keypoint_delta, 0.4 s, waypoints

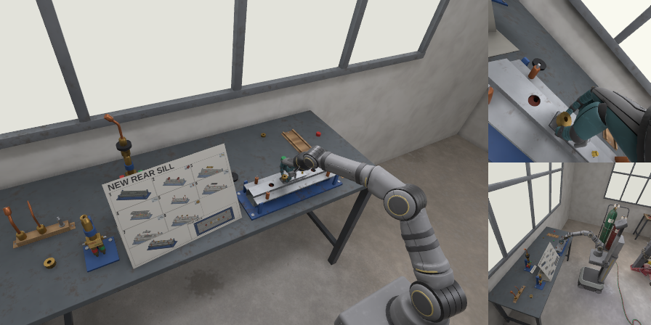R 221 863 873, -3 100 0, -46 -1 89, 15, tips 12 20 105, 12 58 105, 5 38 57. Base. Camera 960, 4 67 74, 100 -7 0

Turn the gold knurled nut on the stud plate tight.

R500500500496500506502500494t484506500i516494500m500500500 B500500500
